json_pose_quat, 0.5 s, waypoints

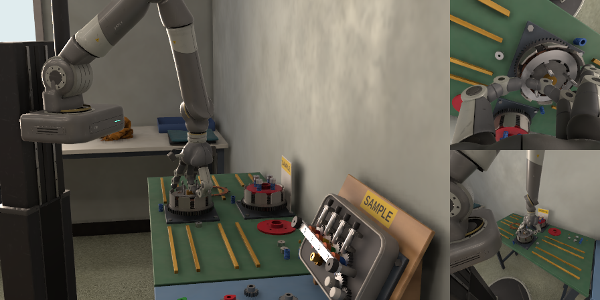R 404 161 84, -3 2 -100, -75 66 3, 5, tips 0 -17 157, 30 113 167, 0 11 161, -30 113 166. Base. Camera 1012 -1365 594, -31 93 -22, 95 32 -1
{"arm": {"position": [0.404, 0.161, 0.084], "rotation": [0.007, 0.411, -0.911, -0.015], "gripper": 0.005, "thumb": [0.000, -0.017, 0.157], "index": [0.030, 0.113, 0.167], "middle": [0.000, 0.011, 0.161], "ring": [-0.030, 0.113, 0.166]}, "base": [0.000, 0.000, 0.000]}

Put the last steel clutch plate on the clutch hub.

{"arm": {"rotation": [0.007, 0.411, -0.911, -0.013], "gripper": 0.025, "thumb": [0.000, -0.025, 0.157], "index": [0.030, 0.121, 0.160], "middle": [0.000, 0.024, 0.159], "ring": [-0.030, 0.121, 0.161]}, "base": [0.000, 0.000, 0.001]}
